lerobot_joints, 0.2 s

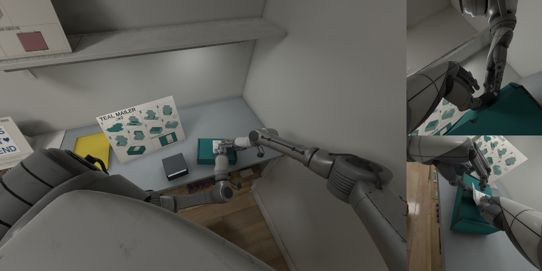R joints 63 15 -88 62 101 -36 -50, 617 75 63, 2 -2 -100, -7 100 -2, 38, tips 30 105 101, 30 153 107, 9 166 109, -19 157 105. L joints 6 10 -48 67 -92 -80 116, 554 158 112, 73 46 -50, -44 -22 -87, 20, tips 15 -30 136, 25 -66 135, 7 -66 135, -11 -44 71. Torso joints 926. Base. Head 28 52. Camera 121 36 818, 54 29 -79, 47 -88 0
{"right_j1.pos": 63.2, "right_j2.pos": 14.8, "right_j3.pos": -87.6, "right_j4.pos": 61.7, "right_j5.pos": 100.9, "right_j6.pos": -36.4, "right_j7.pos": -49.8, "right_grip.pos": 37, "right_thumb_x.pos": 30.5, "right_thumb_y.pos": 104.8, "right_thumb_z.pos": 100.9, "right_index_x.pos": 30.2, "right_index_y.pos": 152.8, "right_index_z.pos": 107.2, "right_middle_x.pos": 9.1, "right_middle_y.pos": 166.0, "right_middle_z.pos": 109.3, "right_ring_x.pos": -18.9, "right_ring_y.pos": 156.7, "right_ring_z.pos": 105.4, "left_j1.pos": 5.7, "left_j2.pos": 9.6, "left_j3.pos": -48.4, "left_j4.pos": 67.3, "left_j5.pos": -91.5, "left_j6.pos": -80.3, "left_j7.pos": 115.7, "left_grip.pos": 19, "left_thumb_x.pos": 15.0, "left_thumb_y.pos": -29.9, "left_thumb_z.pos": 135.6, "left_index_x.pos": 25.2, "left_index_y.pos": -66.3, "left_index_z.pos": 135.2, "left_middle_x.pos": 7.1, "left_middle_y.pos": -65.6, "left_middle_z.pos": 134.9, "left_ring_x.pos": -10.6, "left_ring_y.pos": -43.8, "left_ring_z.pos": 71.2, "t1.pos": 925.7, "forward.pos": 0.0, "left.pos": 0.0, "turn_left.pos": 0.0, "pan.pos": 28.2, "tilt.pos": 51.7}

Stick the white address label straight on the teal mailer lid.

{"right_j1.pos": 64.3, "right_j2.pos": 12.9, "right_j3.pos": -90.3, "right_j4.pos": 59.6, "right_j5.pos": 99.2, "right_j6.pos": -37.2, "right_j7.pos": -45.9, "right_grip.pos": 22, "right_thumb_x.pos": 30.2, "right_thumb_y.pos": 104.8, "right_thumb_z.pos": 100.9, "right_index_x.pos": 28.3, "right_index_y.pos": 150.1, "right_index_z.pos": 108.9, "right_middle_x.pos": 1.4, "right_middle_y.pos": 148.7, "right_middle_z.pos": 125.5, "right_ring_x.pos": -18.9, "right_ring_y.pos": 156.7, "right_ring_z.pos": 105.4, "left_j1.pos": 4.1, "left_j2.pos": 9.3, "left_j3.pos": -49.2, "left_j4.pos": 69.9, "left_j5.pos": -92.3, "left_j6.pos": -81.2, "left_j7.pos": 113.8, "left_grip.pos": 5, "left_thumb_x.pos": 17.0, "left_thumb_y.pos": -40.5, "left_thumb_z.pos": 132.6, "left_index_x.pos": 25.2, "left_index_y.pos": -66.4, "left_index_z.pos": 135.2, "left_middle_x.pos": 7.0, "left_middle_y.pos": -66.2, "left_middle_z.pos": 134.9, "left_ring_x.pos": -10.6, "left_ring_y.pos": -43.8, "left_ring_z.pos": 71.3, "t1.pos": 925.4, "forward.pos": 0.1, "left.pos": 0.1, "turn_left.pos": 0.0, "pan.pos": 28.1, "tilt.pos": 51.7}
